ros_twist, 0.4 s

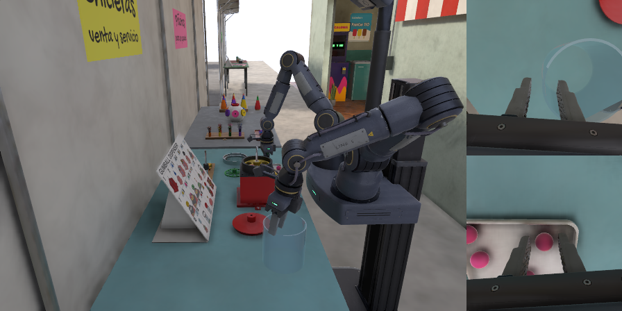R 313 -392 25, 0 0 -100, 8 -100 0, 36. L 369 390 153, 17 -13 -98, -58 -81 1, 33. Base. Camera 484 1148 641, 0 -94 -34, -100 1 -2

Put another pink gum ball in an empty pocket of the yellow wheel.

right_twist: {linear: {x: -0.001, y: -0.002, z: 0.000}, angular: {x: 0.00, y: 0.00, z: 0.00}}
right_gripper: {position: 0.018}
left_twist: {linear: {x: 0.000, y: 0.000, z: 0.000}, angular: {x: 0.00, y: 0.00, z: 0.00}}
left_gripper: {position: 0.033}
cmd_vel: {linear: {x: 0.000, y: 0.000}, angular: {z: 0.000}}
